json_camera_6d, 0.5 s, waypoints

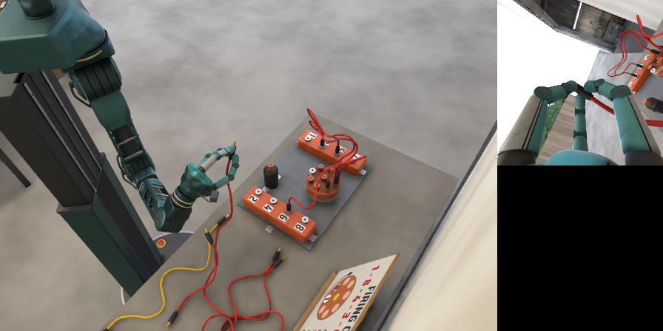R -50 -31 1025, 72 -64 28, 4 43 90, 15, tips 0 -14 154, 14 8 151, -15 8 152. Base. Camera 1180, -8 -64 -77
{"arm": {"position": [-0.050, -0.031, 1.025], "rotation": [0.698, 0.635, -0.332, 0.038, 0.430, 0.902], "gripper": 0.015, "thumb": [0.000, -0.014, 0.154], "index": [0.014, 0.008, 0.151], "middle": [-0.015, 0.008, 0.152]}, "base": [0.000, 0.000, 0.000]}

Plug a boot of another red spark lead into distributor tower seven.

{"arm": {"position": [-0.063, -0.073, 0.954], "rotation": [0.676, 0.667, -0.312, 0.149, 0.291, 0.945], "gripper": 0.000, "thumb": [0.000, -0.014, 0.154], "index": [0.003, 0.003, 0.146], "middle": [-0.003, 0.002, 0.146]}, "base": [0.000, 0.000, 0.000]}
